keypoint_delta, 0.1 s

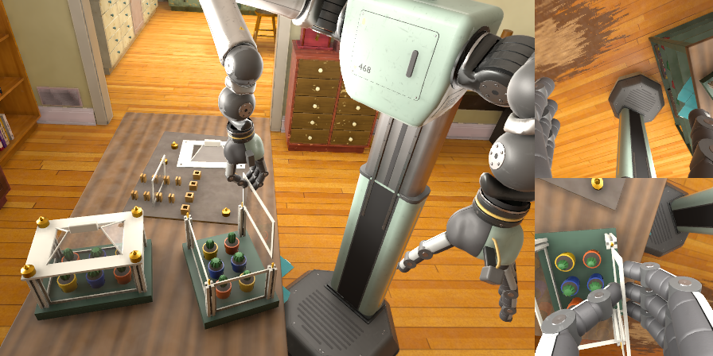R -10 592 744, 12 98 13, 91 -16 37, 0, tips 0 -10 144, 23 6 146, 0 6 146, -23 5 146. L 321 469 366, 1 100 0, -91 0 41, 126, tips 0 76 145, 23 -74 147, 0 -74 147, -23 -74 147. Base. Camera 847, 4 61 79, 100 -6 0

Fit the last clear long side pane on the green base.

R500505499501499501501499501t500516491i500492497m500490496r500491496 L500500499 B500500500
